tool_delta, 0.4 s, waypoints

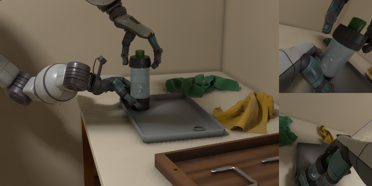R 2 321 1465, 0 100 1, 93 0 -37, 92, tips 22 2 153, 30 113 155, 5 115 155. L -6 462 1462, 81 58 -9, -11 0 -99, 87, tips 21 -4 154, 30 -112 155, 5 -111 155. Camera 498, 0 29 96, 100 0 0

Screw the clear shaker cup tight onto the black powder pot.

R500500490500500500501t500499500i500501500m500500500 L500499490500500500503t500501500i500498500m500498500
